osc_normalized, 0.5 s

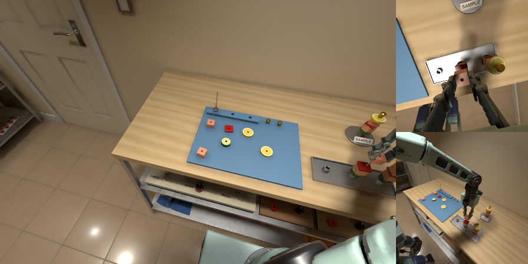R 452 -297 162, 0 0 -100, 3 -100 0, 30. Base. Camera -7 156 659, 60 18 -78, 28 -96 0

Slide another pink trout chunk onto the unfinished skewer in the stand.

[0.000, -0.002, -0.231, 0.000, 0.000, 0.000, 0.60, 0.000, 0.000, 0.000]
